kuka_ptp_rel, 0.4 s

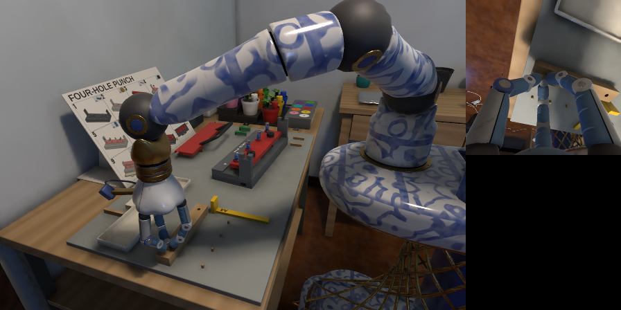R joints -68 62 -48 71 46 67 118, 485 393 57, -1 0 -100, -18 -98 0, 8, tips 0 -12 146, 11 6 146, -10 6 146. Torso joints 521. Base. Camera 209 743 453, 32 -83 -45, -94 -34 -3

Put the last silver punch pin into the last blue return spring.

PTP_REL {A1 -0.85, A2 -5.94, A3 -2.15, A4 3.35, A5 -2.77, A6 2.76, A7 -0.40}
GRIP(0.0)
